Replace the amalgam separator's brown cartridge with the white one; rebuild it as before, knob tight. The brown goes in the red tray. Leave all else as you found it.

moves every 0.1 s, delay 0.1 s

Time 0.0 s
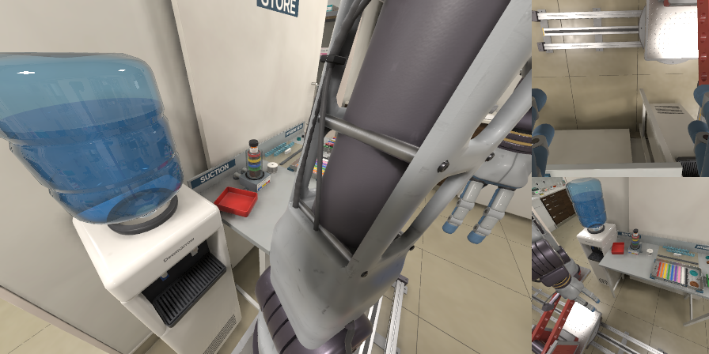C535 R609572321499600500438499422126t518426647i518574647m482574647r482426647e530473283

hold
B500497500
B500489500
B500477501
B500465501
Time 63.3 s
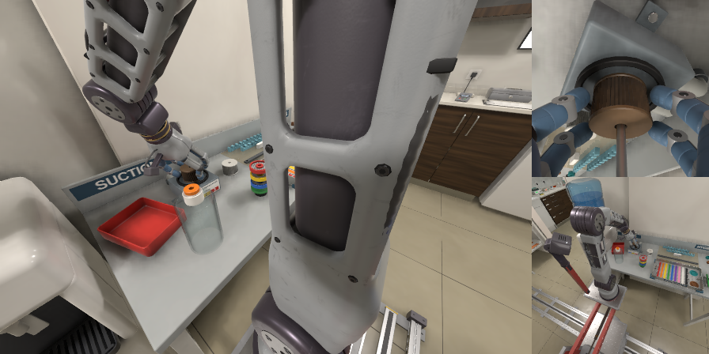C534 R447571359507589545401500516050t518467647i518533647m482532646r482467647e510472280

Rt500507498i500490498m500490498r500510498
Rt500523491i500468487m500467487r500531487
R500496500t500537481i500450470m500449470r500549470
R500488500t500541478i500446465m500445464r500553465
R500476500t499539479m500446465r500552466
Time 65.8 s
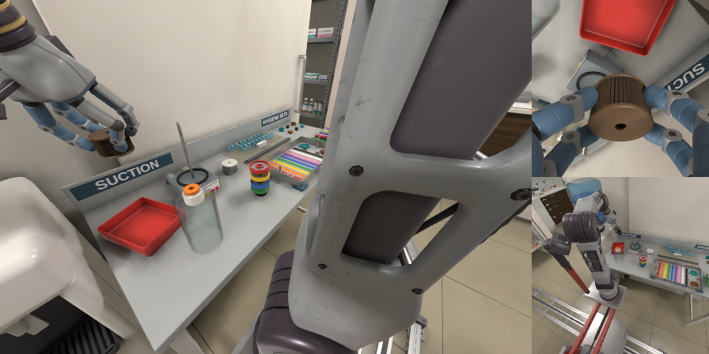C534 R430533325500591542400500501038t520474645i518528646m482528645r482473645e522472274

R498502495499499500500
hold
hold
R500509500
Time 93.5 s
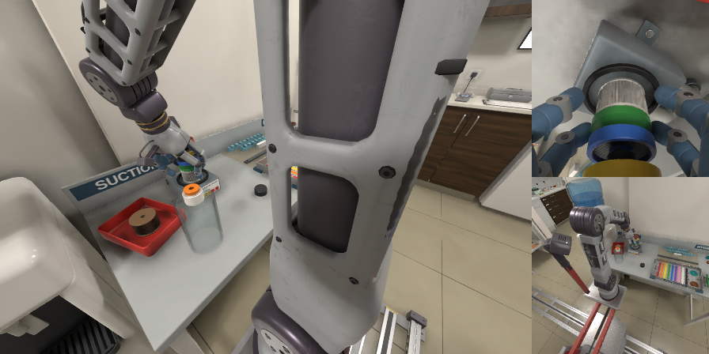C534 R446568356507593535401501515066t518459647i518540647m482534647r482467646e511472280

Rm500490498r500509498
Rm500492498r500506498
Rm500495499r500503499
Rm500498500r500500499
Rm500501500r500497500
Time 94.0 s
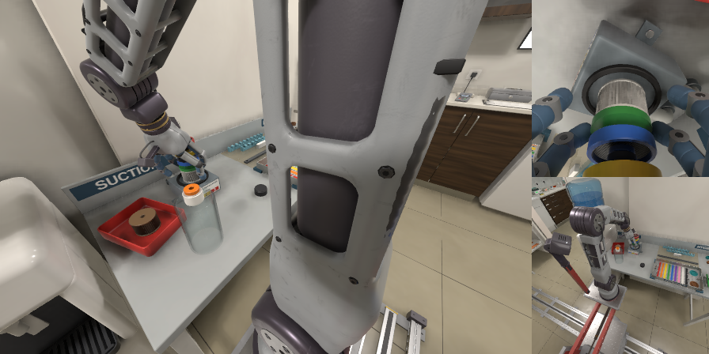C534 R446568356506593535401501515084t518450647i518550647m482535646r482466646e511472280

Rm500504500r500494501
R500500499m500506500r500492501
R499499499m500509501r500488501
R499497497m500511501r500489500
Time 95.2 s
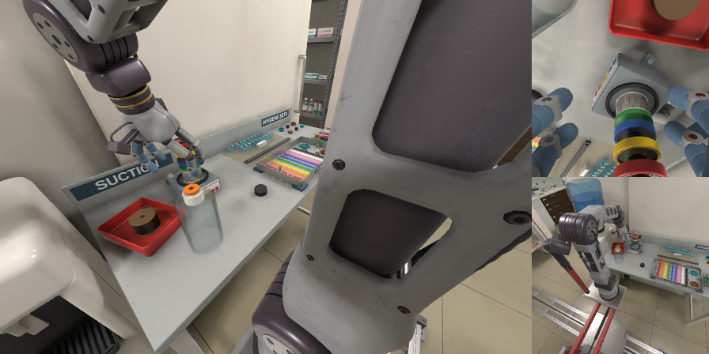C534 R450553339504596528401500515084t518450647i518550647m482550647r482450646e525472271

R527476464486500502500
R527487464487500501500t500501500
R526498465488500501500
R521503472490501501500
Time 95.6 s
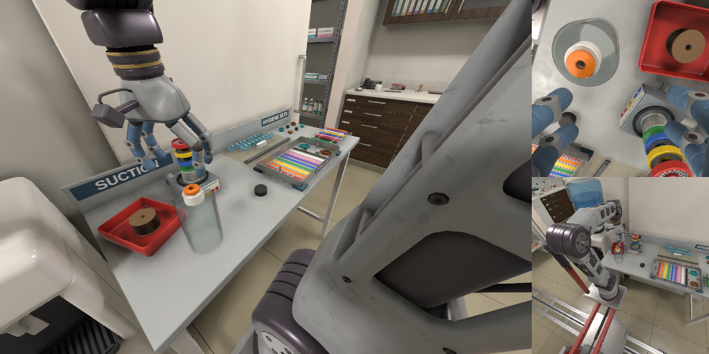C534 R461544323501599510401500515083t518450647i518549647m482550647r482451647e537475261

R514504481493501501500
R507503490
hold
hold
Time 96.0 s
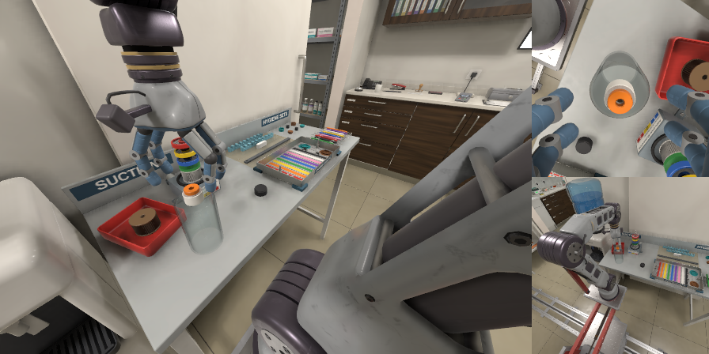C534 R467545314500600501401500516083t518451647i518549647m482550647r482451647e542477256

hold
R500508500
R500517501
R500524501
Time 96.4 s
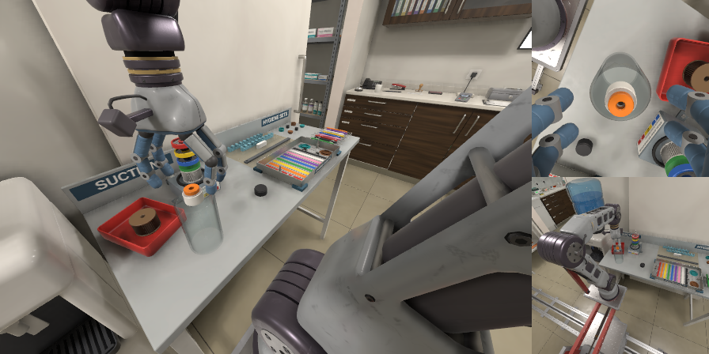C534 R467547314500600500401500516083t518451647i518549647m482550647r482451647e542477256

R499525501
R499524500
R500520500t500501500i500499500m500498500r500502500
R500515500t500505500i500495500m500495500r500505500
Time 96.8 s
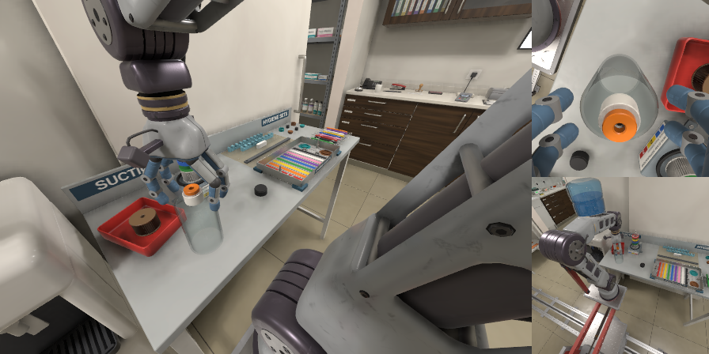C534 R467557314500600500401500516083t518451647i518549647m482550647r482451647e541476257

R500511500t500508500i500492500m500491500r500509500
R500506500t500510500i500489500m500489500r500511500
Rt500508500i500495500m500495500r500505500
Rt500503500i500495500m500495500r500505500
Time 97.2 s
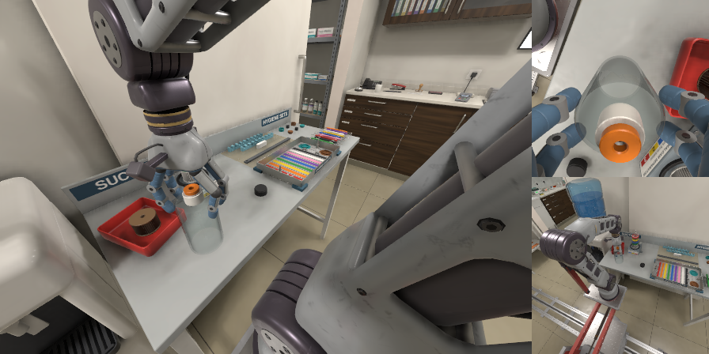C534 R467561314500600500401500516066t518459647i518541647m482541647r482460647e540476258

Rt500507499i500488499m500488499r500512499
R500499500t500525494i500463490m500463490r500537490
R500494500t500540486i500444475m500444475r500555475
R500487500t500543482i500441469m500441470r500559469
R500477501t499539486i500446475m500446476r500554475
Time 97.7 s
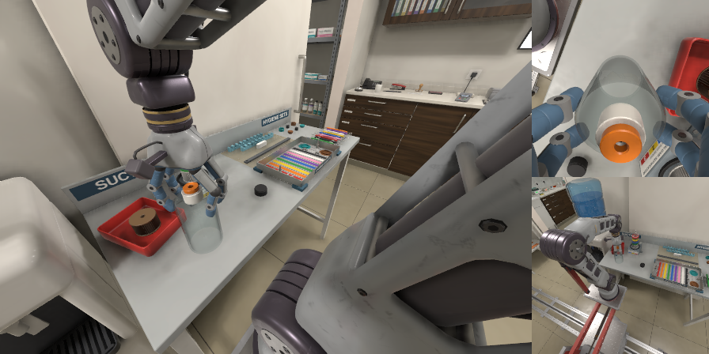C534 R467560314500600500401500516061t519462646i518538646m482538646r482462646e540476258

R499468503t499534489i500451480m500452480r500548480
R495460511t499529491i500456484m500456484r500543484
R491456519499499500500t499527493i500459487m500460487r500540487
R489455523t499525494i500461488m500462488r500538488
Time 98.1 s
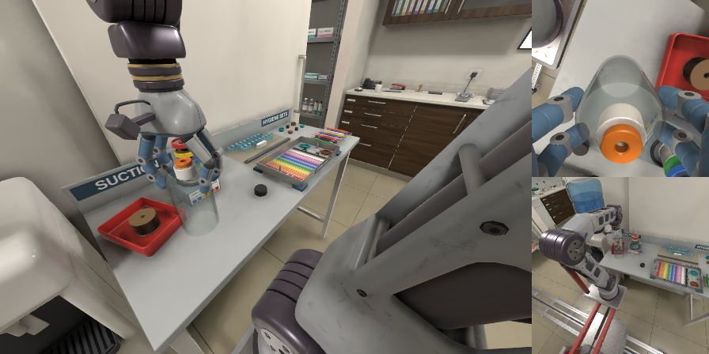C534 R466546318500600500401500516061t519462646i518539646m482538646r482462646e540476257

R489455524500500500500t499524494i500463489m500463489r500537489
R489455525m500464489r500536489
R489455525i500464489
R489455525
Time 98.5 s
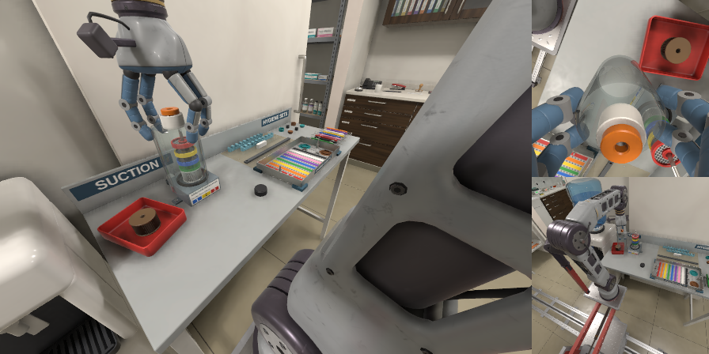C534 R460524329500600500401500516061t519462646i518539646m482538646r482462646e529473264

R489455524
R489456524
R489459525
R487470528
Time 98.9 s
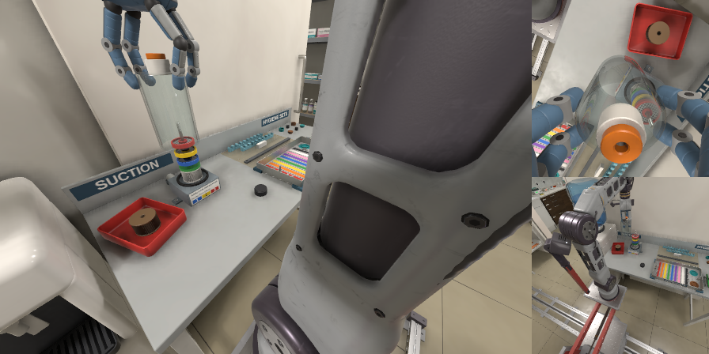C534 R456508338500600500401500516061t519462646i518539646m482538646r482462646e521472271

R485482532
R483494537
R483501539
R486505532
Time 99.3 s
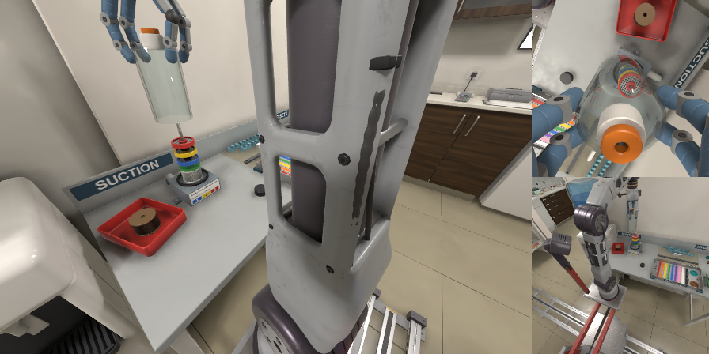C534 R450502352500600500401500516061t519462646i518539646m482538646r482462646e510472284

R490504521
R495501510
R498500504
hold
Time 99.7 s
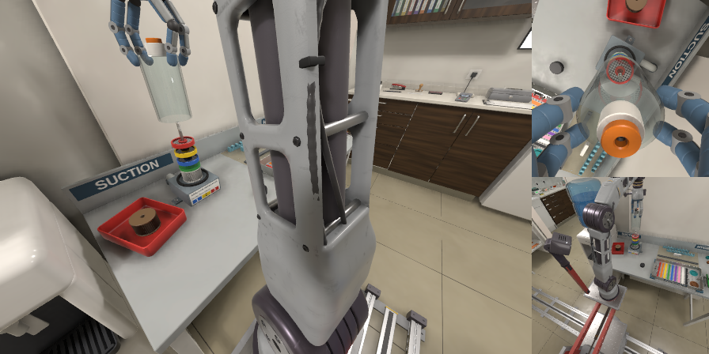C534 R446503360500600500401500516061t519462646i518539646m482538646r482462646e503474292

hold
R501509500
R500519501
R500527501
R500531500
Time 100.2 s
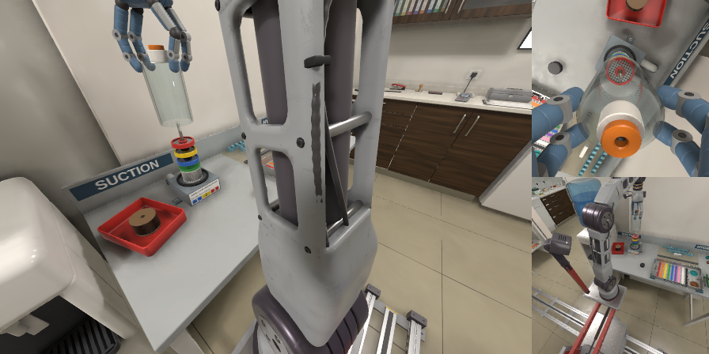C534 R446507360500600500401500516061t519462646i518539646m482538646r482462646e504474291

R501535500
R500536500
R500537500
R500535500
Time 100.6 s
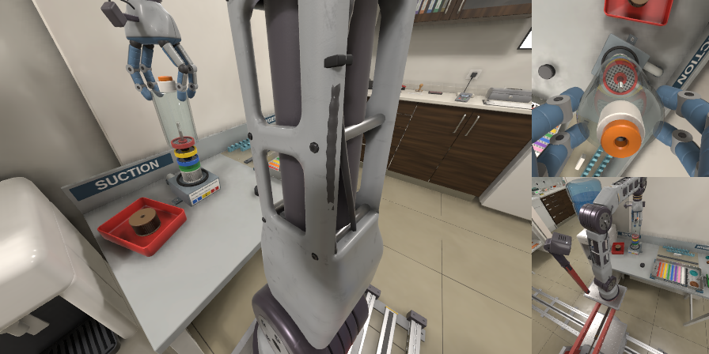C534 R447523360500600500401500516061t519462646i518539646m482538646r482462646e507473288

R500530500
R500523500
R500515500
R500510500
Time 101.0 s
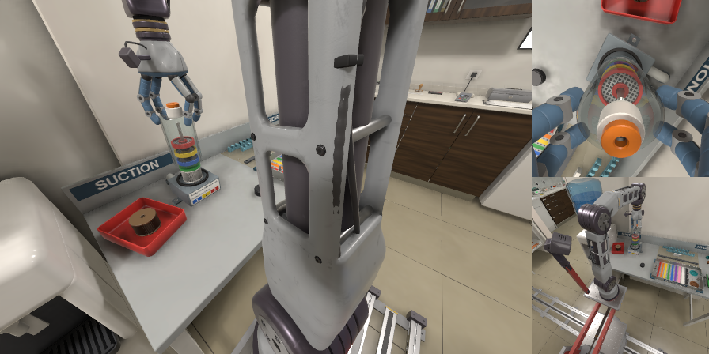C534 R447534360500600500401500516061t519462646i518539646m482538646r482462646e507473287

R500509500
R500509500
R500510500
R500509499
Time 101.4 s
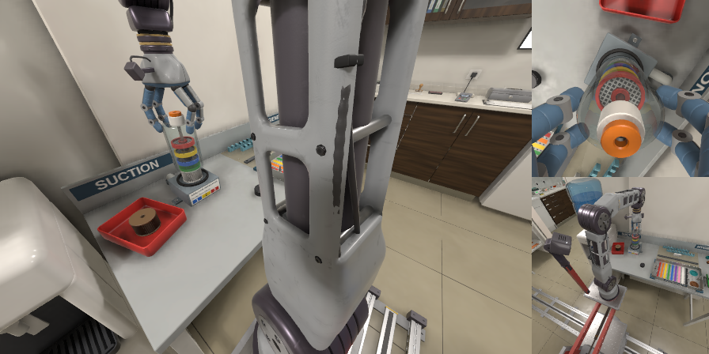C534 R447539360500600500401500516061t519462646i518539646m482538646r482462646e507473287

R500509499
R500508500
R500508501
R500508501
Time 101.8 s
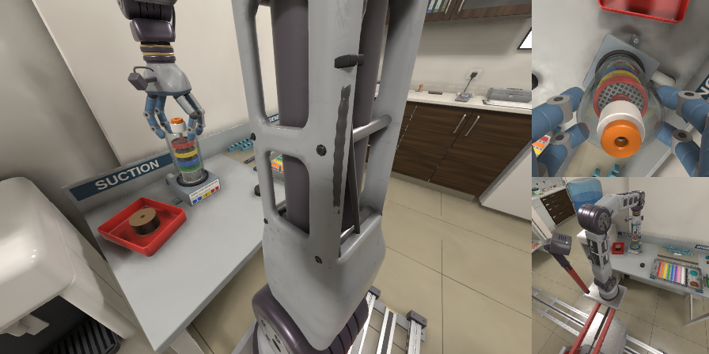C534 R447543360500600500401500516061t519462646i518539646m482538646r482462646e507473287

R500509500
R500509500t499518496i501472493m501472493r501528493
R500508500t500506499i500490499m500490499r500510499
R500507500t500499500i500500501m500500501r500500501
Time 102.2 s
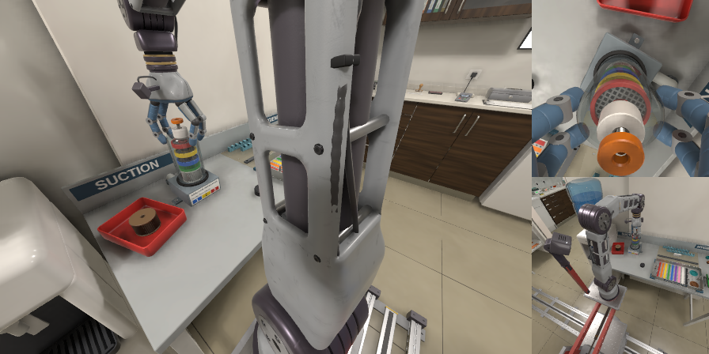C534 R447546360500600500401500516061t519462646i518539646m482538646r482462646e507473288

Ri500501500m500501500r500499500
hold
Rt500499500i500500499m500500499
Rt500498500i500502500m500502500r500498500
Rt500494500i500506500m500507500r500493500
Rt499490500i500511500m500511500r500489500
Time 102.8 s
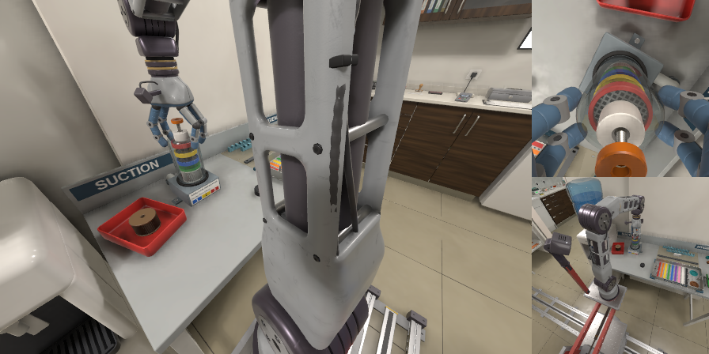C534 R447548360500600500401500516068t519458646i518542647m482541646r482459647e507473288

Rt499489500i500511500m500511500r500488500
Rt499489500i500511500m500511500r500489500
Rt500492500i500508500m500508500r500492500
hold
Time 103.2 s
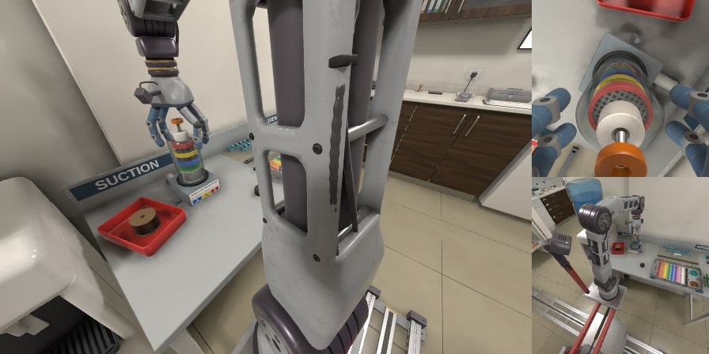C534 R447548360500600500401500516090t518447646i518553647m482553647r482447647e507473288

hold
hold
R500498500
R500495500
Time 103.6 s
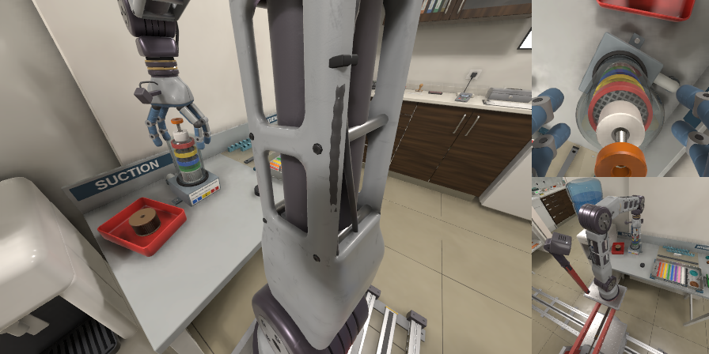C534 R447548360500600500401500516100t519442646i518558647m482557647r482443647e507473288

R500487500
R500478500
R503466500500498500500
R507458499500496499500t500505500i500499500m500498500r500501500
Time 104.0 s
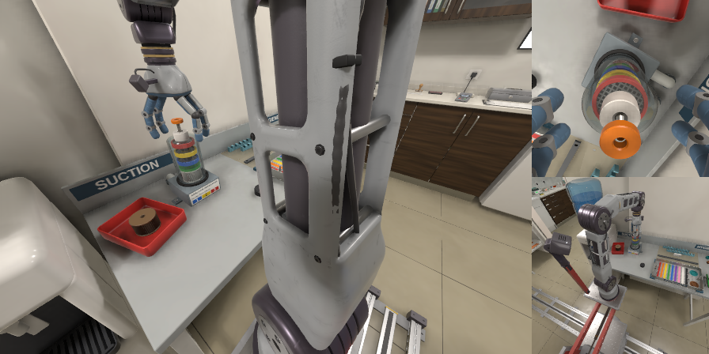C534 R447541360500600500401500516100t519442646i518558647m482557647r482443647e507473287

R517455498500491499500i500495500m500496500r500504500
R527460498500486500500t500506500i500494500m500495500r500505500
R535470498500483500500m500495500r500505500
R538483498500483500500t500504500i500495500m500494500r500506500
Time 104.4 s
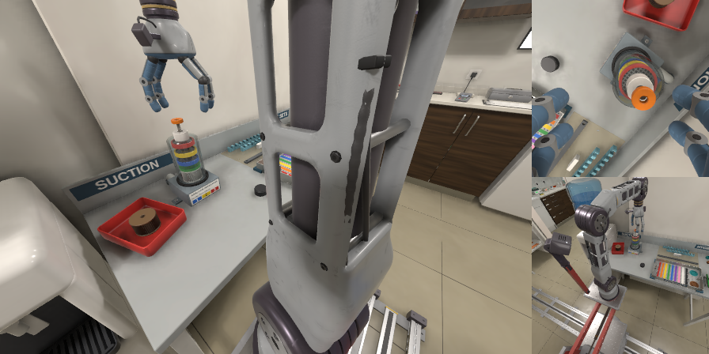C534 R457523360500600500400500497089t519448646i518553647m482553647r482447647e512472283

R537501498500483499500t500506500i500493500m500495500r500508500
R533517498500484499500t500508500m500494500r500506500
R529533498500483499500t500508500i500493500m500492500r500507500
R527541498500482500500t500507500i500491500m500490500r500506500
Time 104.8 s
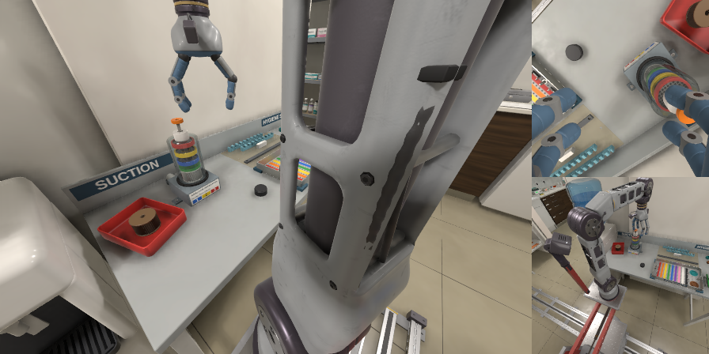C534 R470526359500600500403500476076t519455646i518547647m482547647r482453647e516472278

R525546499500482499500t500506500i500489500m500489500r500508500
R525547499500482499500t500506500i500488500m500488500r500509500
R525547499500482499500t500507500i500488500m500488500r500511500
R525546499501482500500t500509500i500495500m500495500r500511500
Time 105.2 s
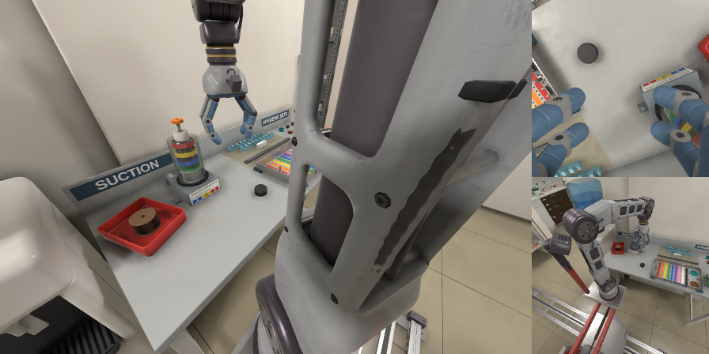C534 R481545358500600499413500451057t519463646i518535647m482535647r482462647e518472273

R525546499501481500500t500504500i500495500m500495500r500505500
R525545498500481500500t500504500i500497500r500505500
R524544499500483499500t500503500i500494499m500494499r500506499
R522540499501484499500t500515496i500478493m500479493r500522493
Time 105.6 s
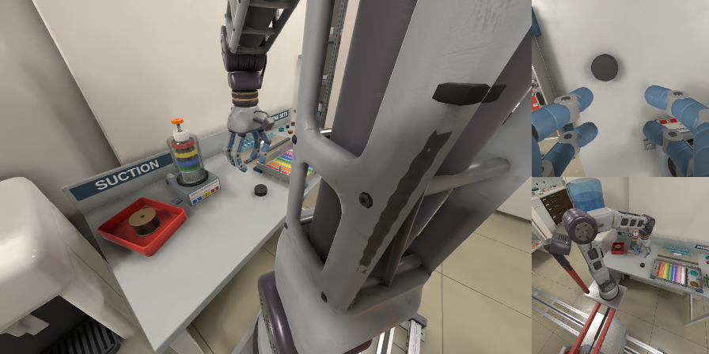C534 R491565358500600499429499430044t519469646i518529647m482529647r482470647e518472272

R517531499501487499500t500501500i500499500m500499500r500501500
R511521499500491500500t500499501i500504501m500505501
R506511500500496500500i500511503r500489503
hold
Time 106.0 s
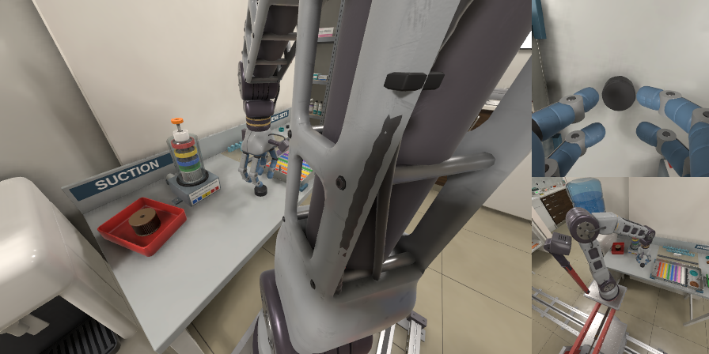C534 R497576357500600500441500419035t519473646i518524646m482525646r482475646e517472274

hold
hold
R500507499
R500515499
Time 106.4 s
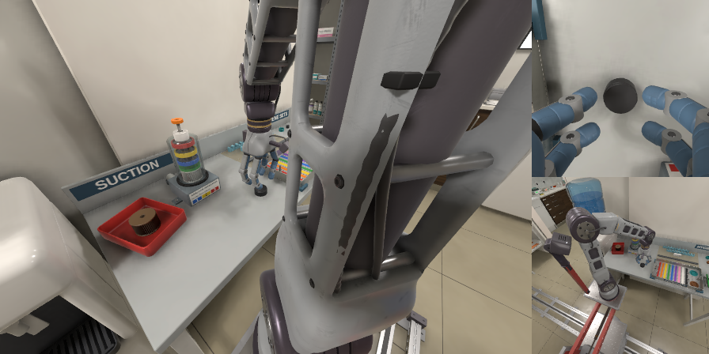C534 R498577357500600500441500419039t519472647i518528646m482528646r482472646e517472274

R500520500
R500518500t500502500i500499500m500499500r500501500
R500515500t500505500i500495500m500496500r500505500
R499511500t500509500i500492500m500492500r500508500
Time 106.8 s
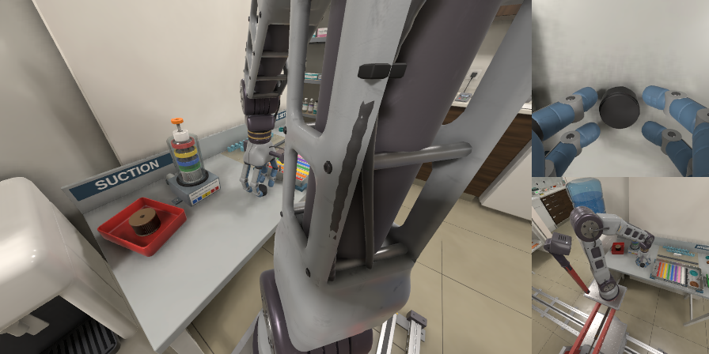C534 R498584357500600500441500419038t519473647i518527646m482528646r482472646e516472278

R500506500t500505500i500490500m500489500r500510500
Rt500505500i500495500m500496500r500505500
R500500500t500504500i500495500m500496500r500505500
Rt500506498i500492497m500492497r500508497
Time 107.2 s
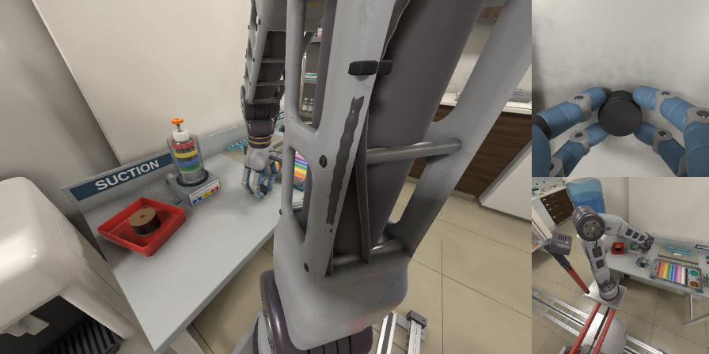C534 R498587357500600500441500419022t519481647i518519647m482520646r482480647e516472280

R500498500t500518492i500474488m500474488r500526488
R500490500t500527485i500461477m500462478r500538478
R498481500500499500500t500523488i500467482m500467483r500533482
R491471500500494500500t499518492i500473487m500474488r500528487
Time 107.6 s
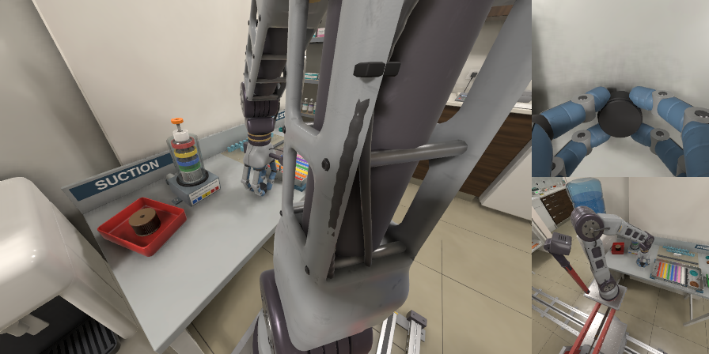C534 R497584357500600500441500419015t519484645i518516645m482516645r482484645e516472279

R484465501500489500500r500527487
R478462501500485500500
R474463502500482500500t499519491i500471485m500472486r500529485
R472464502500481500500t499522490i500468483m500469484r500532483
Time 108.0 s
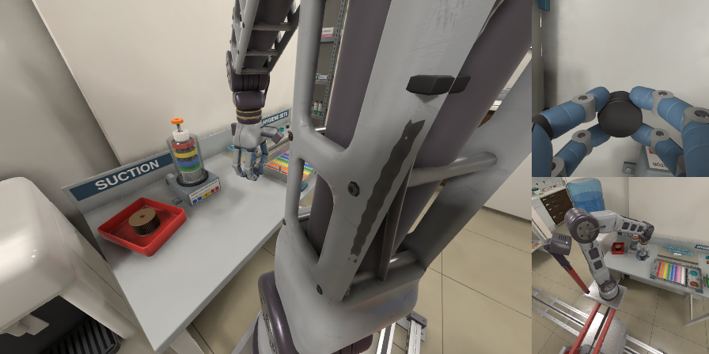C534 R490569357500600500456500410016t519484645i518516645m482516645r482483645e518472274

R471464501500481500500t499524488i500465480m500466481r500535480
R472463501500481500500t499525487i500464479m500465480r500537479
R472463502499481500500t499524487r500536479
R472464502499482500500i500465480m500466481r500535480
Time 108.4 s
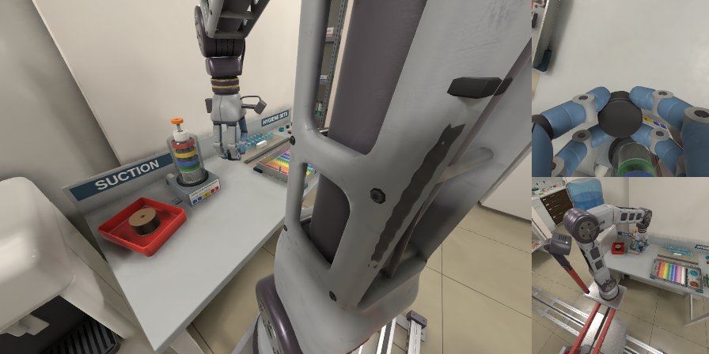C534 R478554358501600501482501402015t519485645i518516645m482516645r482484645e518472273

R472464502500482500500
R472464501500481501500
R472464501500481501500
R471467502500481500500
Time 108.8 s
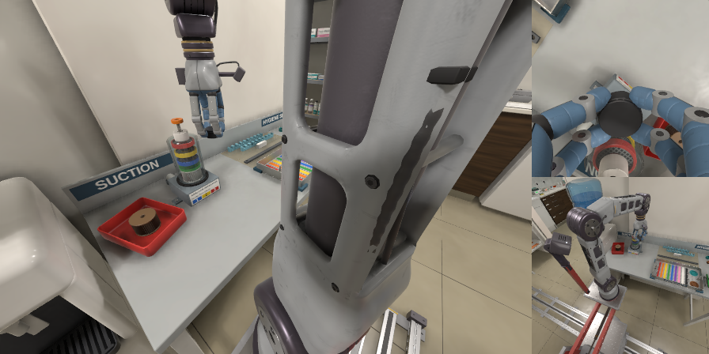C534 R466539359500600500509500400015t519485645i518516645m482516645r482484645e516472277

R469470502500481500500
R467478502499482500500
R468485502500484500500
R473493502500487500500
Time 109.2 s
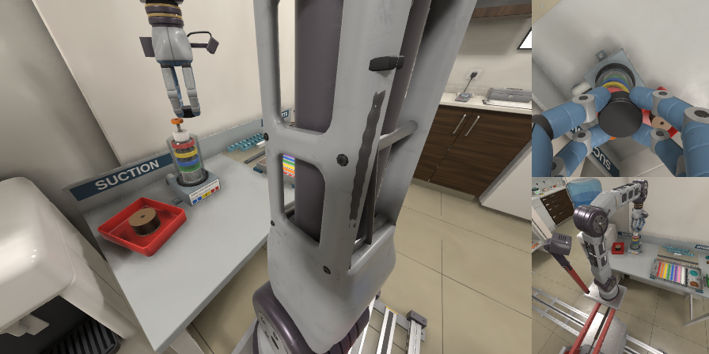C534 R453528360501600500535500406015t519485645i518516645m482516645r482484645e511472283

R480497501500491501500
R489501500t499518492i500471486m500472487r500528486
R497500500500499500500t499516493i500475488m500476489r500525488
R500500500500500500500
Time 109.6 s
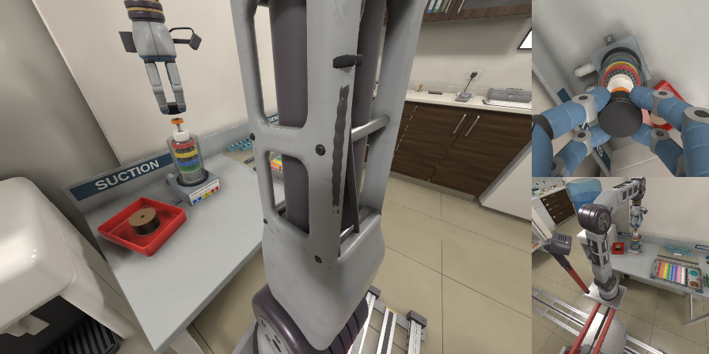C534 R446526360500600500545500411016t519485645i518516645m482516645r482484645e507473287

Rt499516493
R500501500
R501506500
R501511500
R500512500
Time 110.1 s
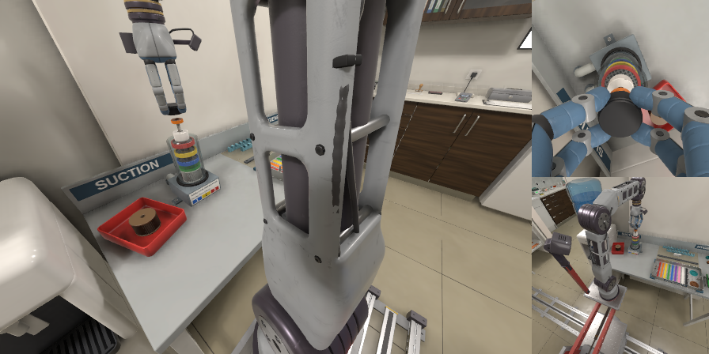C534 R446527360500600500545500411016t519484645i518516645m482516645r482484645e507473287

R500511500t499515493i501475488m501476489r501524489
R500509500
R500510500t499517493i501474487m501474488r501526488
R500511500t499520491i501470484m501471485r501530485
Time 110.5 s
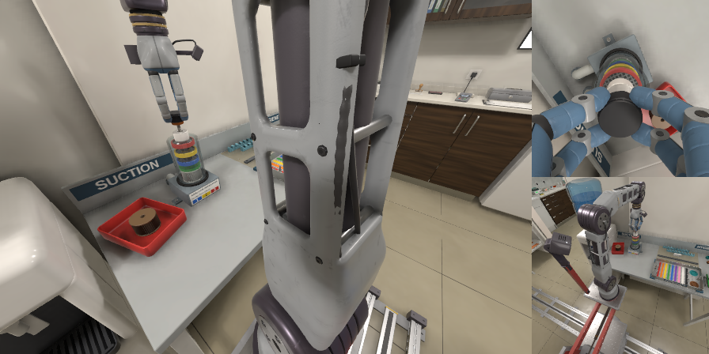C534 R446532360500600500545500411016t519484645i518516645m482516645r482484645e507473287

R500510500500502500500t499526486i501463477m501463478r501537477
R500507500500512500500t499534478i501452464m501453465r501548464
R500504500500526500500t499533479i501454465m501454466r501546466
R500501500499542500500t499530482i501457470m501458471r501543471
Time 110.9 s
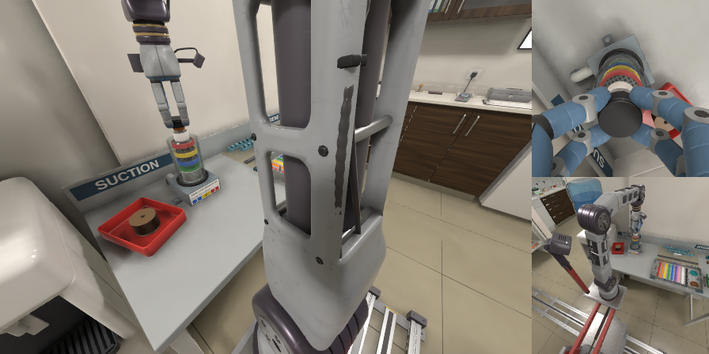C534 R446535360500600500535500406015t519485645i518516645m482516645r482484645e508473287

R500501500499555500500t499527485i501460474m501461475r501540474
R500501500500562500500t499526486i501461476m501462477r501539476
R500501500500563500500t499525487i501463477m501463478r501538478
R500501500500563500500i501463478m501464479r501537479
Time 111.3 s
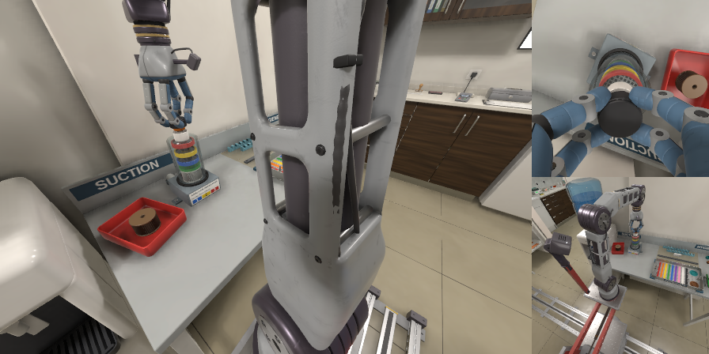C534 R446535360500600500469500405015t519485645i518516645m482516645r482484645e507473287

R500501500500562500500t499524488i501464479r501536479
R500501500500562500500t499523488i501464479m501465480r501536479
R500501500500563501500i501465479m501466480r501535479
R500501500499563501500i501465480m501466481r501535480
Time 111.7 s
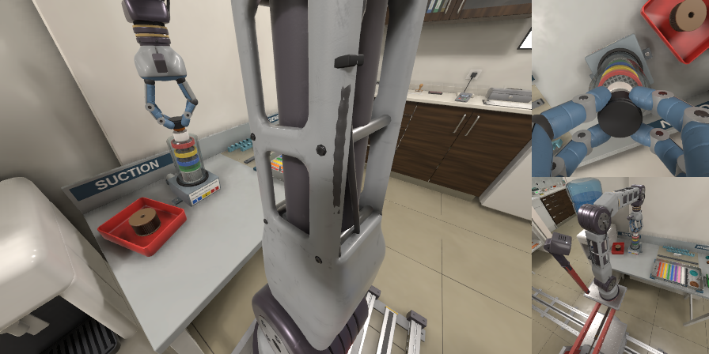C534 R446535360500600500406500465015t519485645i518516645m482516645r482484645e507473287

R500501500499562500500
R500501500499562500500
R500501500500563500500
R500501500500563501500
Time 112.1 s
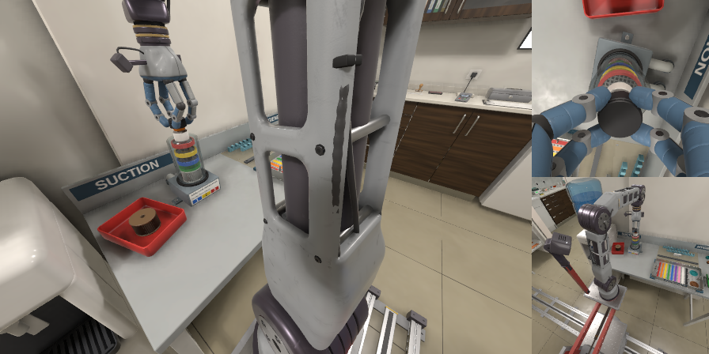C534 R446535360500600500420500560015t519485645i518516645m482516645r482484645e507473287

R500501500500562501500
R500501500499562501500i501465479m501466480r501535480
R500501500499563501500i501465479m501466480r501535480
R500501500500563501500i501465479m501466480r501535480
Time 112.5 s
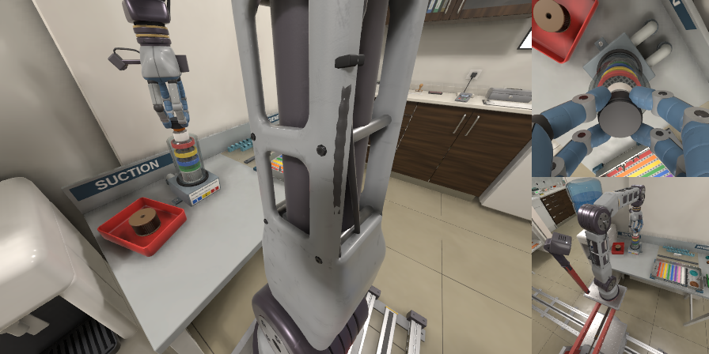C534 R446535360500600500486500599015t519485645i518516645m482516645r482484645e507473287

R500501500500562500500i501465479m501466480r501535480
R500501500500562501500t498523488i501464479m501466480r501535480
R500501500500563501500i501464479m501466480r501535480
R500501500500563501500i501464479m501466480r501535480
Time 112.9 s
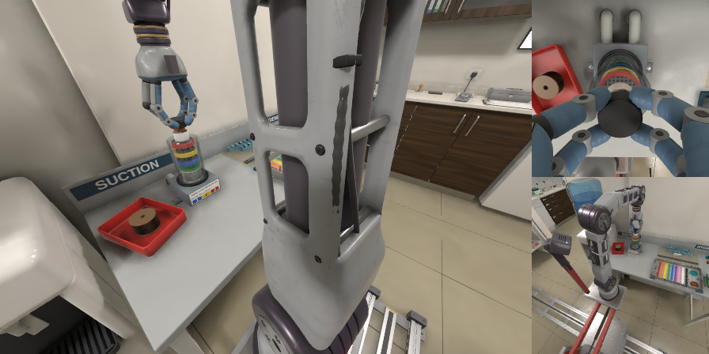C534 R446535360500600500569500573015t519485645i518516645m482516645r482484645e507473287

R500501500500562501500i501464479m501465480r501535480
R500501500500562501500i501464478m501465480r501536479
R500501500500561500500t499518492i501472485m501473486r501528486
R500501500500550500500t500506498i500490497m500490497r500510497
